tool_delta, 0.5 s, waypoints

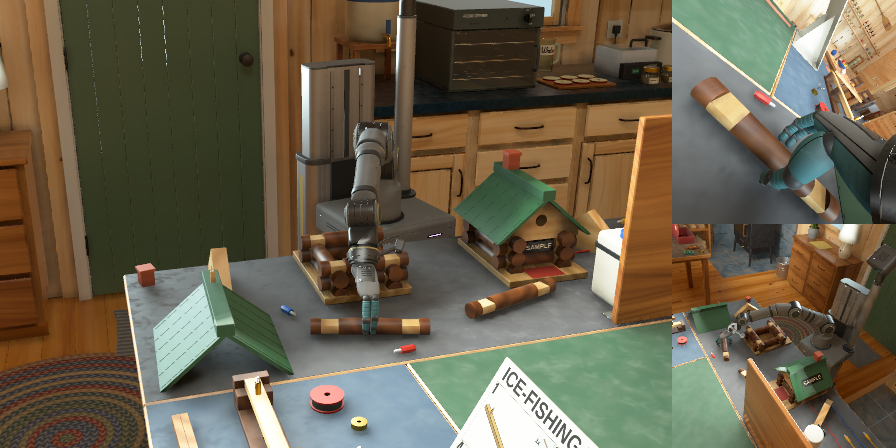R 70 747 1422, 0 100 0, 0 0 -100, 48, tips 13 9 104, 18 69 106, 3 70 105. Base. Camera 1573, 0 35 94, 100 0 0

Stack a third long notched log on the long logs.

R501500505500500501491t500506500i499495500m500495500 B500500500
